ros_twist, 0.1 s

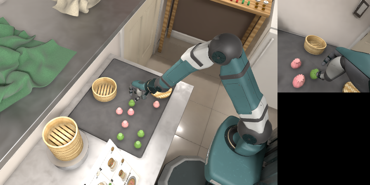R 590 -43 73, 14 22 -97, 90 -43 3, 14, tips 15 27 125, 15 67 125, 6 44 74. Base. Camera 300 545 1016, 24 -54 -81, -87 -49 7

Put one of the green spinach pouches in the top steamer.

twist: {linear: {x: 0.009, y: 0.009, z: -0.088}, angular: {x: 0.00, y: 0.00, z: 0.00}}
gripper: {position: 0.014}
thumb: {thumb_x: 0.000, thumb_y: 0.000, thumb_z: 0.000}
index: {index_x: 0.000, index_y: 0.000, index_z: 0.000}
middle: {middle_x: 0.000, middle_y: 0.000, middle_z: 0.000}
cmd_vel: {linear: {x: 0.000, y: 0.000}, angular: {z: 0.00}}
